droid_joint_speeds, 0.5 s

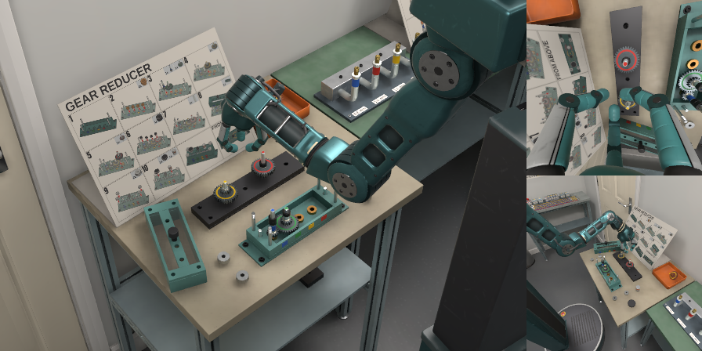R joints -18 17 88 -34 -69 -132, 557 85 144, 16 -3 -99, -88 45 -16, 20, tips 0 -18 152, 16 9 152, -16 10 152. Torso joints 824. Base. Camera -499 666 1243, 61 -36 -71, -52 -85 -1

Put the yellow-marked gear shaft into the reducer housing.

[-0.20, 0.16, -0.46, 0.04, -0.09, 0.24, 0.86, 0.000, 0.000, 0.000, 0.000, 0.000, 0.000, 0.000, 0.000, 0.000, 0.000, 0.000, 0.000, 0.000]
